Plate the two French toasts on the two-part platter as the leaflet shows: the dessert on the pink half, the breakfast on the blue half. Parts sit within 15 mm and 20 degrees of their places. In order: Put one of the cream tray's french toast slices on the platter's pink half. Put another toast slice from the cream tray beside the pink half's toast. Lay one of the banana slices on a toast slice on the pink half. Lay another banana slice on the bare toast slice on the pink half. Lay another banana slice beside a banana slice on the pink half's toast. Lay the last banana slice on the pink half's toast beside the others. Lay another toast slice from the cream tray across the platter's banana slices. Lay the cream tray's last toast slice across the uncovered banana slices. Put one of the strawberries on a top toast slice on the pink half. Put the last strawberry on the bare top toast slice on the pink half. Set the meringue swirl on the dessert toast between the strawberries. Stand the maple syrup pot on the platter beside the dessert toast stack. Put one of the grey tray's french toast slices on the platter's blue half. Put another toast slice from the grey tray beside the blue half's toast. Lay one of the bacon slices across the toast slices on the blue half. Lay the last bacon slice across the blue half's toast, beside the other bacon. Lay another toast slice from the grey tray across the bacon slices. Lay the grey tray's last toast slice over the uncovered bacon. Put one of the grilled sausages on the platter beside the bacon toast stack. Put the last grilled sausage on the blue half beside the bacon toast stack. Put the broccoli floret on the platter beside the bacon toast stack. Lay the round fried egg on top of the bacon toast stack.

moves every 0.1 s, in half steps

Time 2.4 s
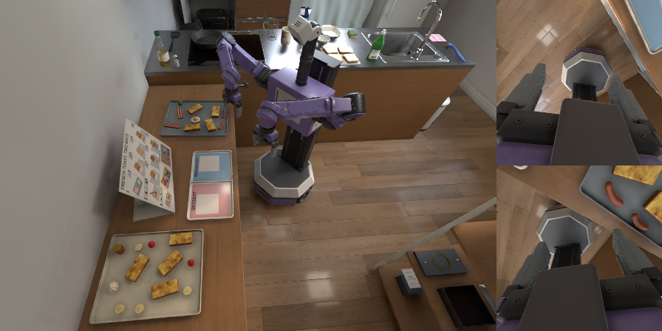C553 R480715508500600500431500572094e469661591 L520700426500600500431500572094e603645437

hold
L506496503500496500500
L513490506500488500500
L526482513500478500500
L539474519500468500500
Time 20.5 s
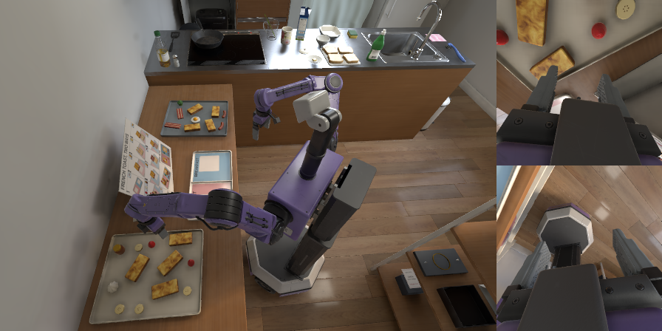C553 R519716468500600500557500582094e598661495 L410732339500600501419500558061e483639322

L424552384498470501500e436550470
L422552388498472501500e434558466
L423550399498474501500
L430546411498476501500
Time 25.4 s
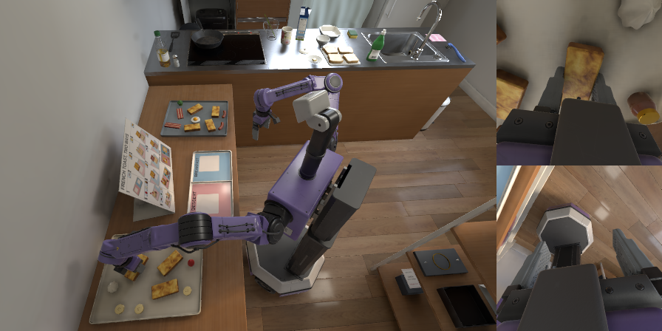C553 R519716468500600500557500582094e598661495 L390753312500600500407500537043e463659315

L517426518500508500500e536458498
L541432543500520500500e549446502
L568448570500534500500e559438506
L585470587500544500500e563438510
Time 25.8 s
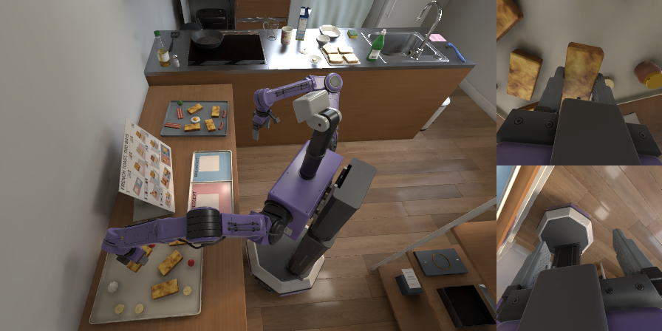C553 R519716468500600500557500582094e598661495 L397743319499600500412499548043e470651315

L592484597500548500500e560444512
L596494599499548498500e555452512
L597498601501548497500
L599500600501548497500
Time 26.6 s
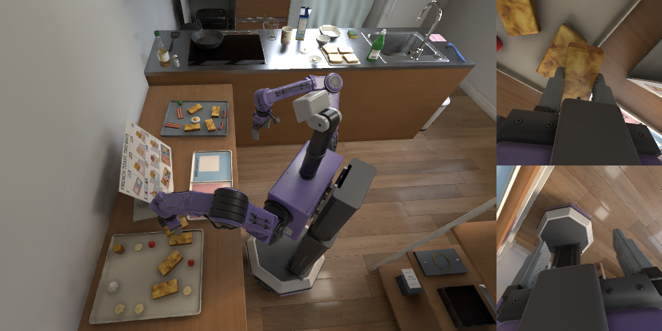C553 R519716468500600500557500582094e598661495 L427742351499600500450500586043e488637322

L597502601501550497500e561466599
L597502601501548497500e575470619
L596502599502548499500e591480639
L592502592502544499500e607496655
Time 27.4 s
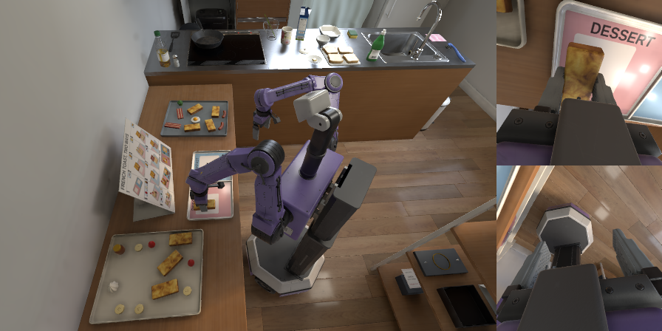C553 R519716468500600500557500582094e598661495 L453744378500600500491500600043e514633360

hold
hold
hold
hold
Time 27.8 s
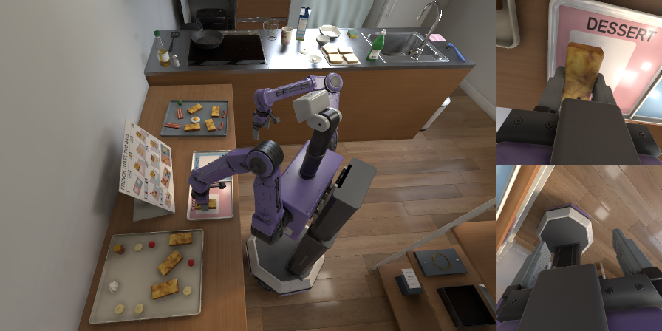C553 R519716468500600500557500582094e598661495 L453745379500600500493500600043e513634361

hold
L502516499e484500496
L503532498e467502494
L504544500e460504498
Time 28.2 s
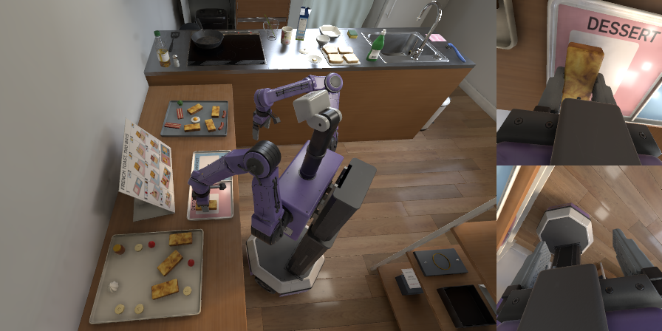C553 R519716468500600500557500582094e598661495 L454748378500600500493500600043e511634360

L502544499e464508505
L500536500e470510508
L500528500e477508508
L501520502e485506506
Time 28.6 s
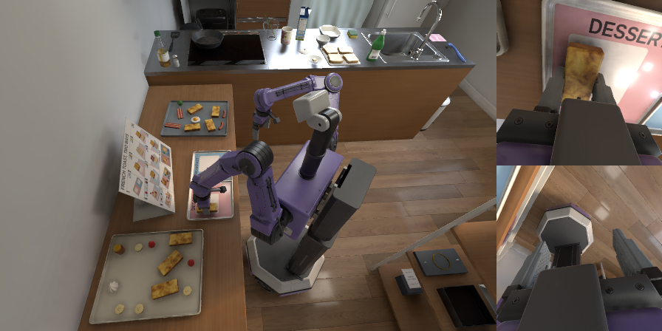C553 R519716468500600500557500582094e598661495 L454754379500600500493500600043e506635361

L500514500e489504504
Le495504503
L500502500
hold
hold
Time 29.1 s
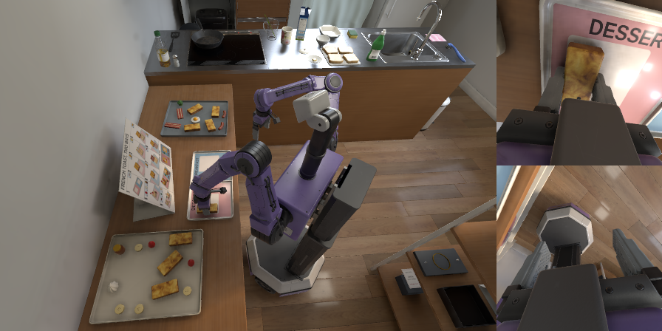C553 R519716468500600500557500582094e598661495 L454756379500600500493500600043e504635362

hold
L500500500499500498514
hold
hold
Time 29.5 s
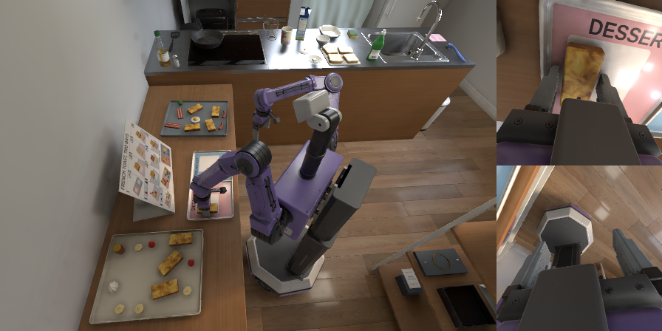C553 R519716468500600500557500582094e598661495 L454756379500600500493500600057e504636362

hold
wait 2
L500484500
L499466498
L495442491501498502500
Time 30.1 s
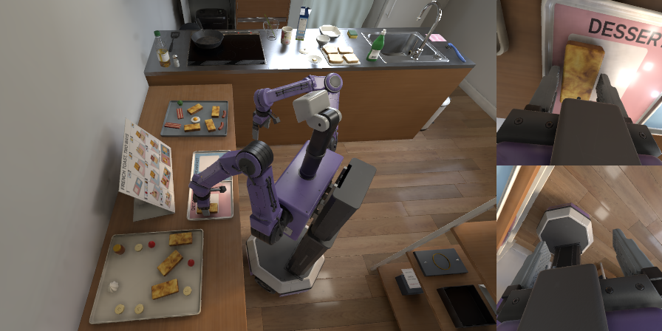C553 R519716468500600500557500582094e598661495 L454752379501600500493500600057e506635361

L490430478498492501500e559490494
L474436446500482500500e541490491
L457454414500470500505e508492482
L444476389500460500500e475492473
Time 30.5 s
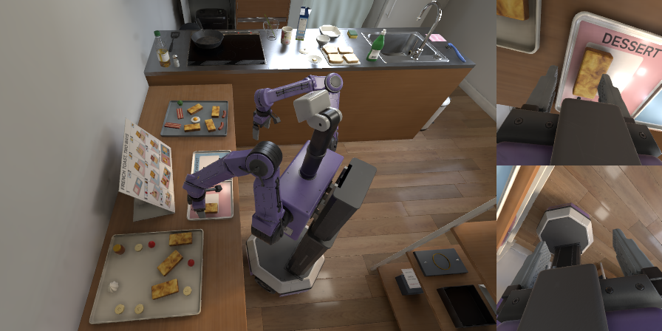C553 R519716468500600500557500582094e598661495 L449743370500600500483500598062e512633359

L438492376500456500500
L436500373498454501500
L436502373498454501500
L435502371498454501500
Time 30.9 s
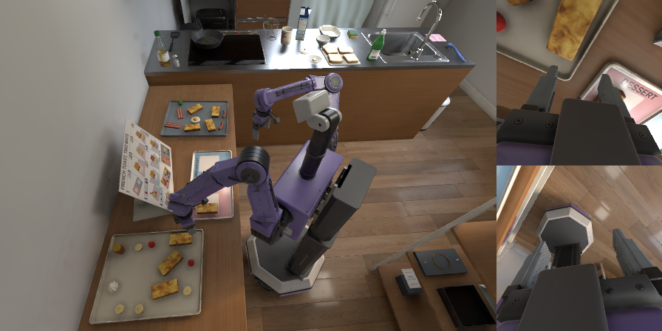C553 R519716468500600500557500582094e598661495 L439742350500600501458499591062e504633353

L436504368497454499500
L436504368497454499500
L438506372498454501500
L443518385497458502500
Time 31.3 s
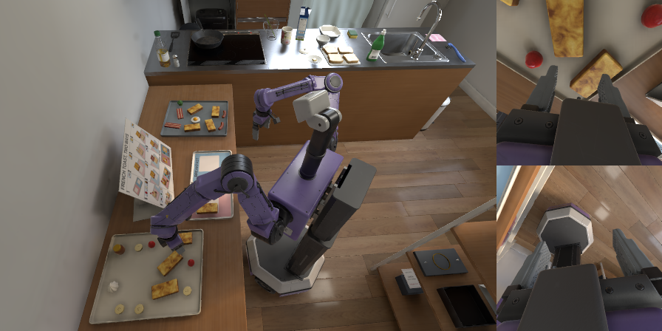C553 R519716468500600500557500582094e598661495 L429743329500600501437500577062e493635347

L453530402497464502500
L465538428498474501500
L476538449498482501500
L486528471
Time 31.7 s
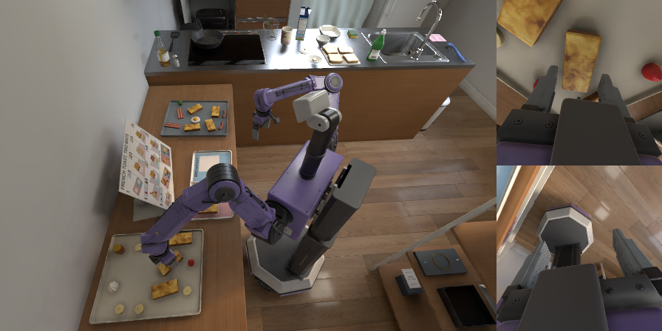C553 R519716468500600500557500582094e598661495 L423748317500600500426500567062e483639342

L494516485
hold
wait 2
L500502500
L500506500500498500500
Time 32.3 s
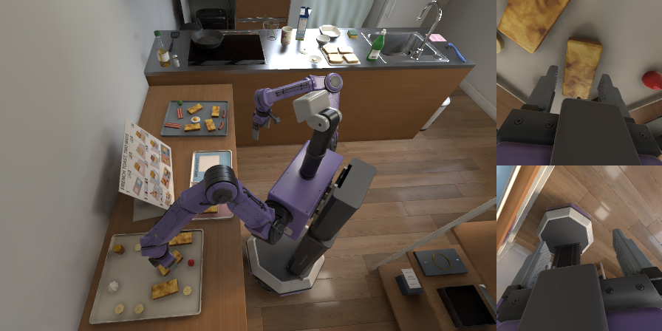C553 R519716468500600500557500582094e598661495 L422750316500600500425500567062e481640341

L498510501
L498512501500496500500
L498512501
L500512500
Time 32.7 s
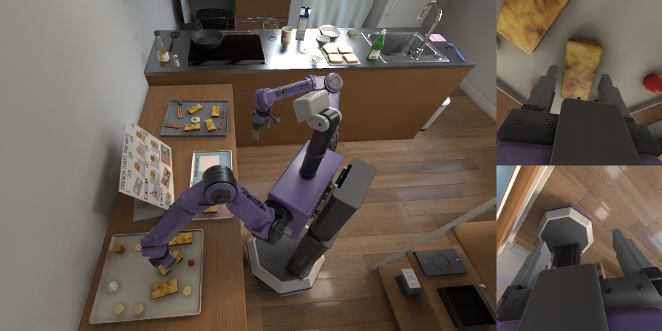C553 R519716468500600500557500582094e598661495 L422751316500600500424500565062e480641341

L500512500500500500497
L500512500500500500496
L500512500
L500514500500500500497
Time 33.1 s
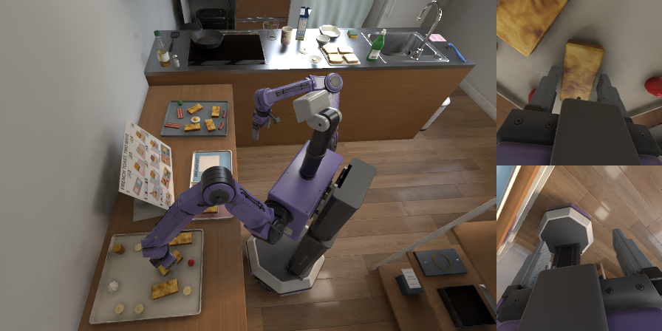C553 R519716468500600500557500582094e598661495 L422753316500600500424500565058e479641341

L500514500
L500514500
L500510500
hold
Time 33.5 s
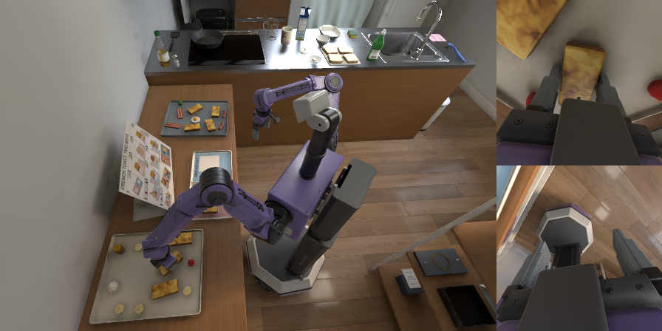C553 R519716468500600500557500582094e598661495 L422756316500600500424500565055e477642341

hold
hold
L500500500500500500497
L500500500500500500496
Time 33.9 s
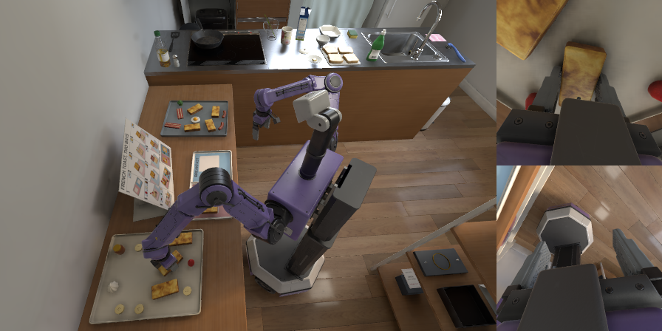C553 R519716468500600500557500582094e598661495 L422756316500600500424500565051e477642341

hold
L500500500500500500497
hold
L500500500500500500497
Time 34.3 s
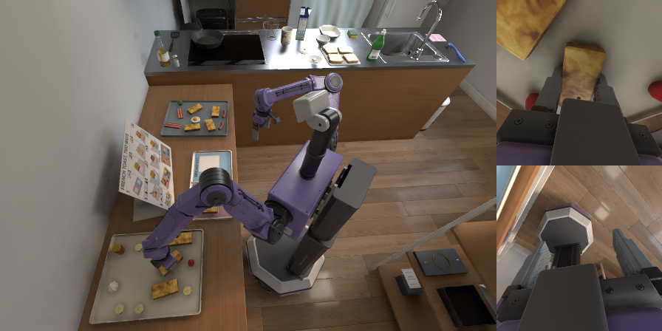C553 R519716468500600500557500582094e598661495 L422756316500600500424500565047e477642341

hold
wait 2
L500500500500500500497
L500500500500500500496
L500500500500500500508
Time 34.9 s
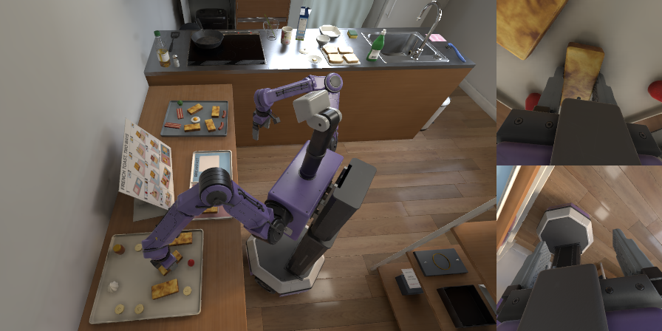C553 R519716468500600500557500582094e598661495 L422756316500600500424500565043e477642341

hold
L500500500500500500508
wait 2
L500484500
L501466502
L504442507500502500500
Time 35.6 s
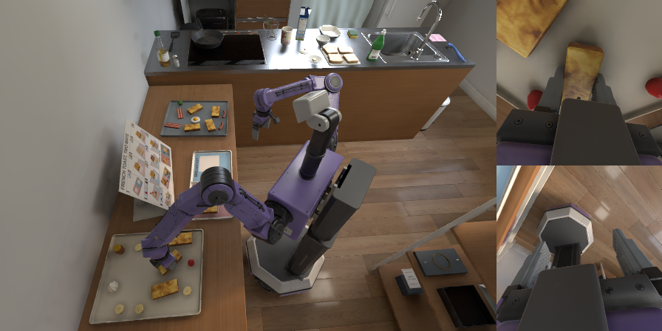C553 R519716468500600500557500582094e598661495 L422753316500600500424500565042e478641341

L510428522500506500500
L522434554500516500500
L536450588500526500500
L547472614500534500500
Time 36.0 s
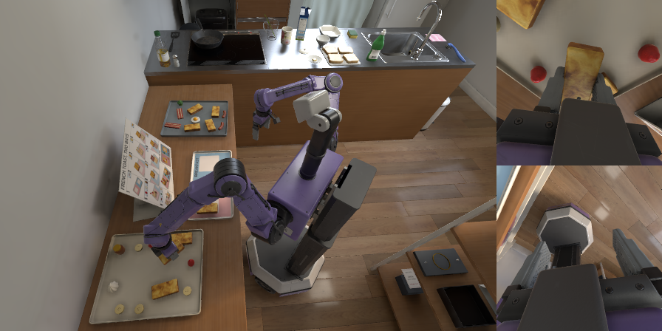C553 R519716468500600500557500582094e598661495 L426743326499600499431500572042e488637345

L552486627500538500500e567484552
L553496633502540499500e563488549
L553500633502540499500
L553502633502540499500
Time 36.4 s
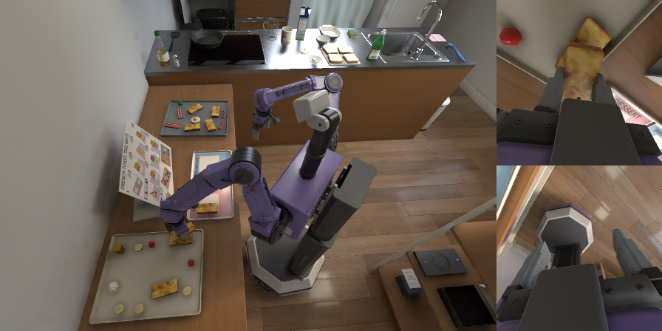C553 R519716468500600500557500582094e598661495 L434742347499600499448500585042e498634354

L555502632502540499500
L556500634501540497500
L554500635501540497500
L554500635501540497500e530500513
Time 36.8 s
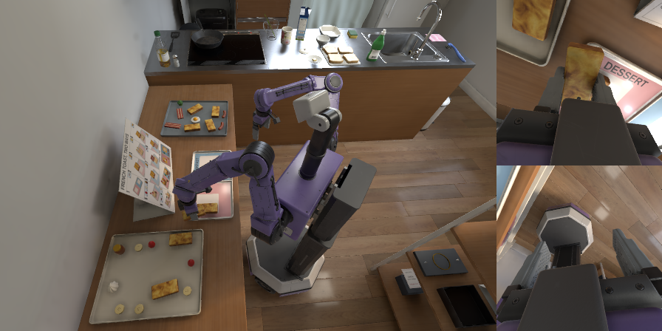C553 R519716468500600500557500582094e598661495 L443742368499600499468501595042e507634360

L553502633502540499500e518496499
L551502625502536499500e501494486
L545502610503532498500e488496484
L534510587503526498500e482500492
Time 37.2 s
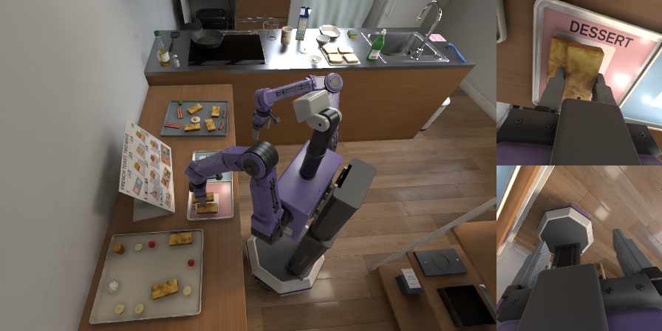C553 R519716468500600500557500582094e598661495 L451742388500600499488501599042e509634360

L523520561503518501500e481504504
L513520534503510501500e485504506
L505512518
hold
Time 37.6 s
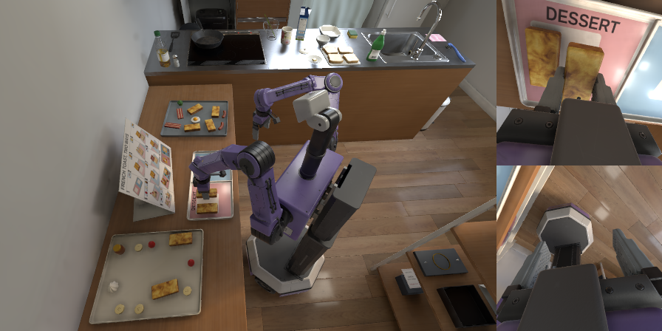C553 R519716468500600500557500582094e598661495 L453745394500600500494500600042e507634360

hold
hold
L500516500
L500534500499500498500
L499546498
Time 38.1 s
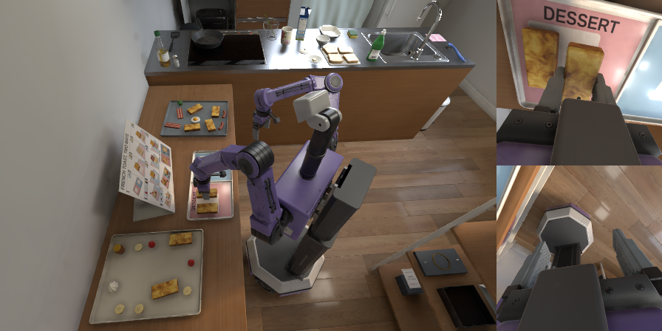C553 R519716468500600500557500582094e598661495 L453747394500600500494500600042e505635361

L499546498
L500538500
L500528500
L500520500
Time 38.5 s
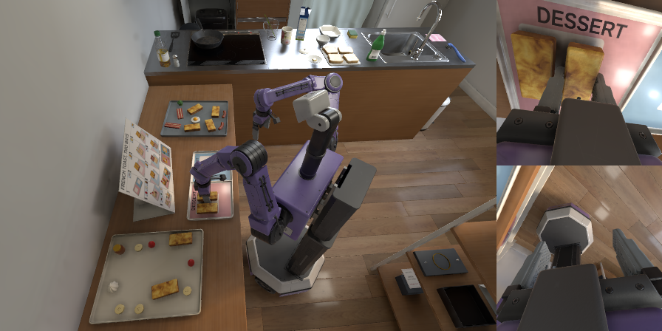C553 R519716468500600500557500582094e598661495 L453754394500600500494500600042e501637364

L500514500
hold
hold
hold
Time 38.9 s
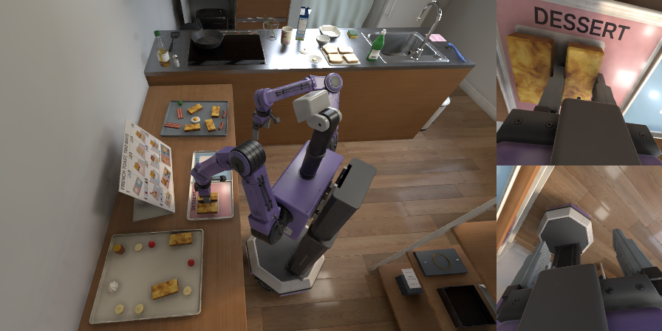C553 R519716468500600500557500582094e598661495 L453756394500600500494500600042e500638365

L500500500500500500510
L500500500500500500509
hold
hold
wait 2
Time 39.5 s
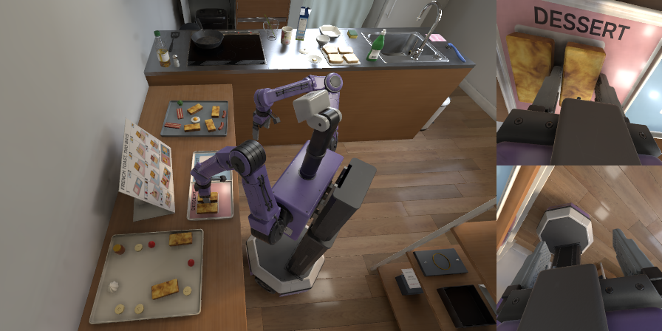C553 R519716468500600500557500582094e598661495 L453756394500600500494500600051e500638365

L500484500
L499466498
L496442493500498500500
L490430478500494500500
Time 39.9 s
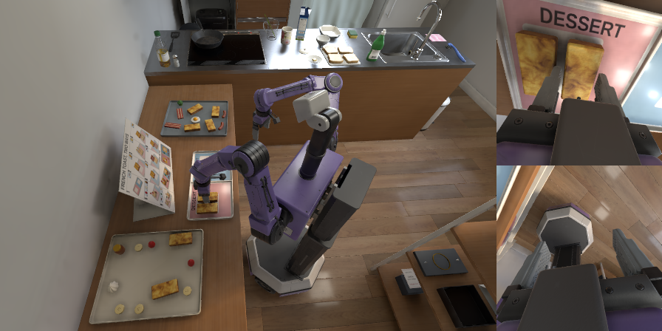C553 R519716468500600500557500582094e598661495 L452750393500600500493500600051e503636363

L471436450500488500500
L452452417500480500494
L437474393500474500500
L431488383500470500500
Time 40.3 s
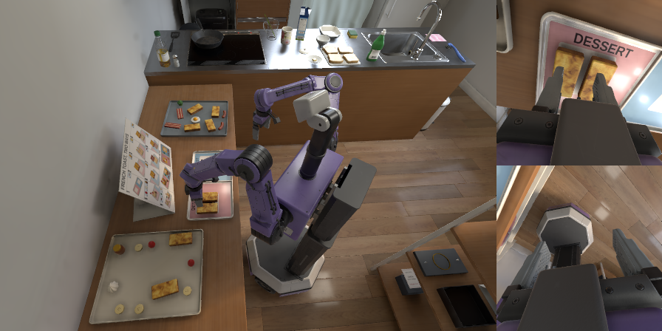C553 R519716468500600500557500582094e598661495 L445742381500600500482500598045e504633355

L430498379500468500500
L429502377500468500500
L428502375498468501500
L428502375498468501500
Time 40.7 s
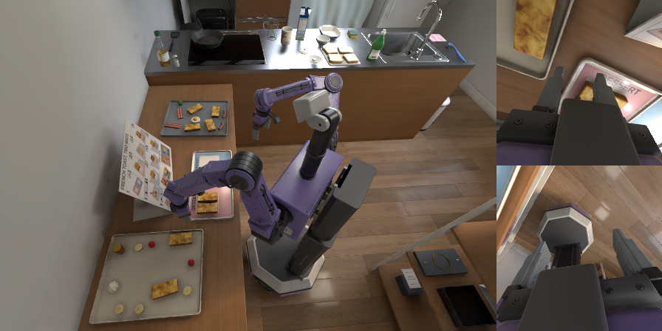C553 R519716468500600500557500582094e598661495 L433742361500600501465499594045e497633349

L428502375498468501500
L428502375498468501500
L428502375498468501500
L428504375498468501500
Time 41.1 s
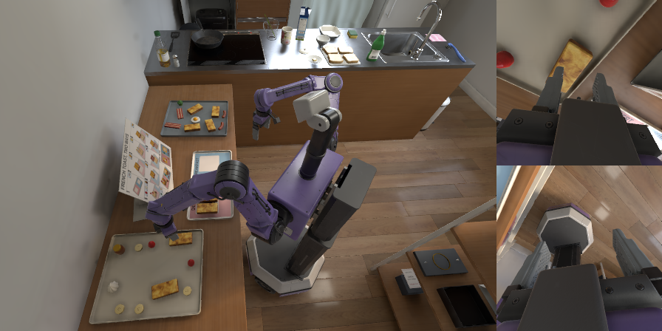C553 R519716468500600500557500582094e598661495 L422742341500600501449499586045e489635342

L427504376498468501500
L427504376498468501500
L427502376498468501500
L427502373498468501500
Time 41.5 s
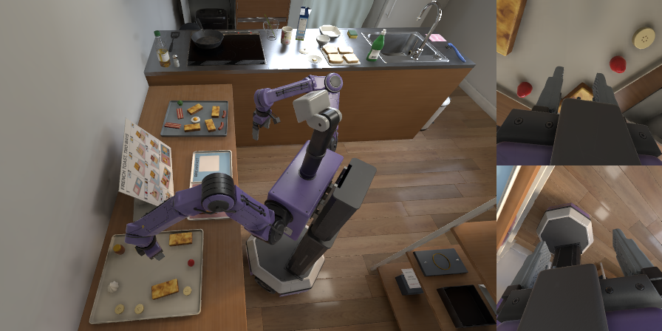C553 R519716468500600500557500582094e598661495 L410743321500600501434499576045e480640335

L427502373498468501500
L428502375498468501500
L427502376498468501500
L427502376498468501500
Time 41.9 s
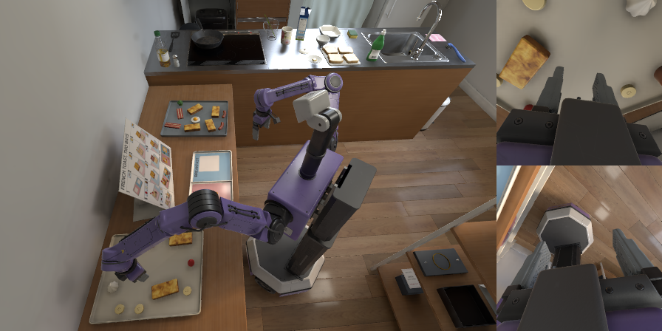C553 R519716468500600500557500582094e598661495 L398743301500600501422500563045e470648326

L427504376498468501500
L429508380498470501500
L437526393498474501500
L449544411498478501500
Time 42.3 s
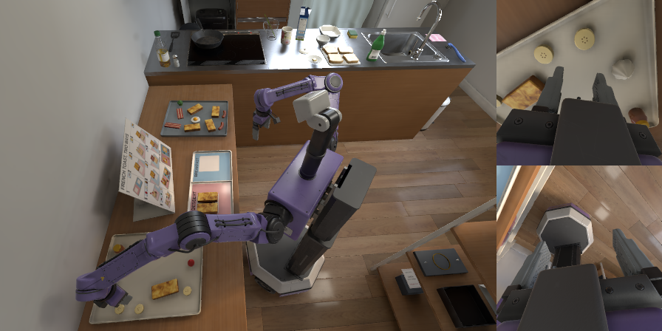C553 R519716468500600500557500582094e598661495 L387745283501600501413500549045e461662316

L463552436498484501500
L474546455498488504500
L485530474
L493514488499496503500
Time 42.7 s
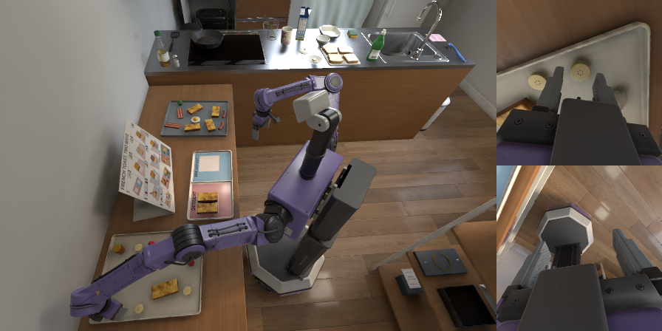C553 R519716468500600500557500582094e598661495 L383752276500600500410500544045e456674311

hold
L499502498
hold
hold
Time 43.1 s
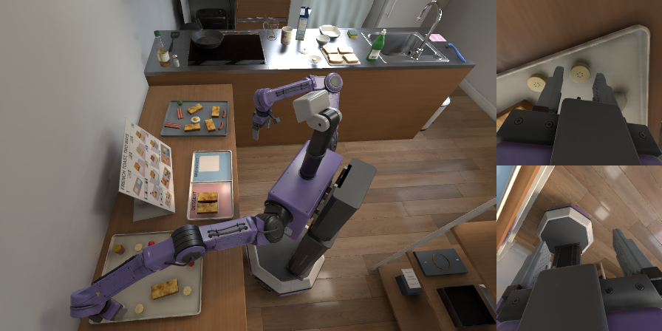C553 R519716468500600500557500582094e598661495 L383752275500600500410500543045e456675310

hold
hold
hold
L499498503
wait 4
L500502500
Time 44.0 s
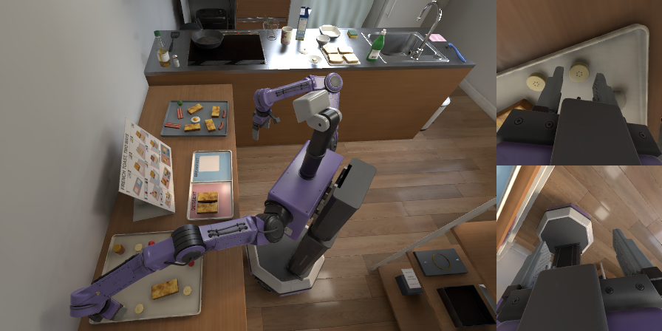C553 R519716468500600500557500582094e598661495 L383752276500600500410500543045e456675311

L499506498
L499510498500500500497
L499514498
L500514500
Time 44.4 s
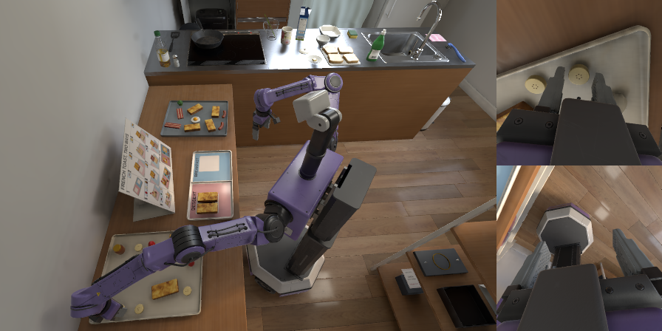C553 R519716468500600500557500582094e598661495 L383754275500600500410500543042e456676310

L500514500500500500497
L500514500
L500514500500500500497
L500510500
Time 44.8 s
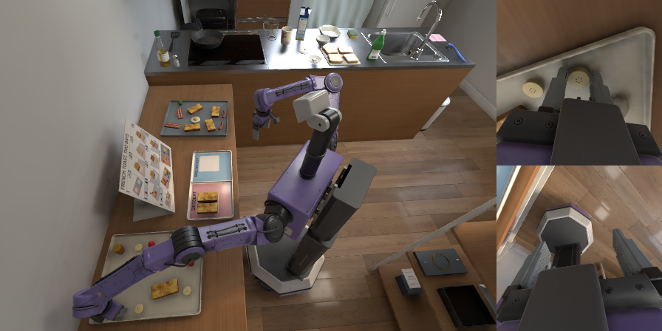C553 R519716468500600500557500582094e598661495 L383756275500600500410500543036e455677310

L500506500
hold
hold
L500500500500500500497
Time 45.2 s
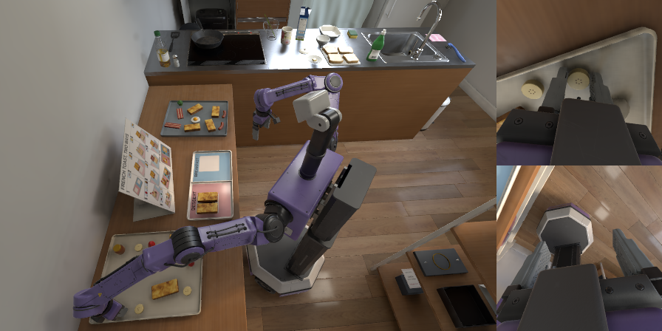C553 R519716468500600500557500582094e598661495 L383757275500600500410500543033e455677310

L500500500500500500496
hold
L500500500500500500497
hold
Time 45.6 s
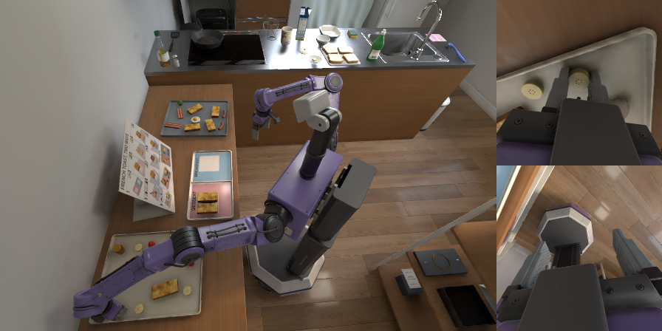C553 R519716468500600500557500582094e598661495 L383757275500600500410500543031e455677310

hold
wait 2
L502484499
L503464501
L505440509500504500500
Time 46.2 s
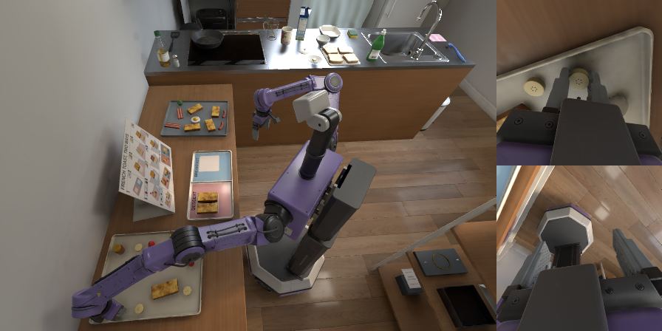C553 R519716468500600500557500582094e598661495 L383754275500600500410500543030e455676310

L513426523500508500497
L531432554500520500496
L550448584500530500509
L569468608499540498497
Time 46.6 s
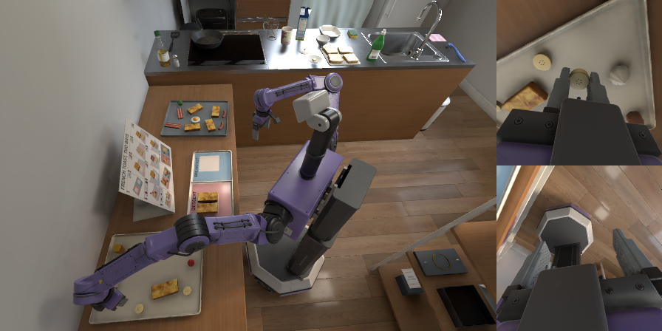C553 R519716468500600500557500582094e598661495 L388744284499600500415499553029e460664315

L577482618499544498509
L579490623499546498500
L579494623502546499500
L579496625502546499500
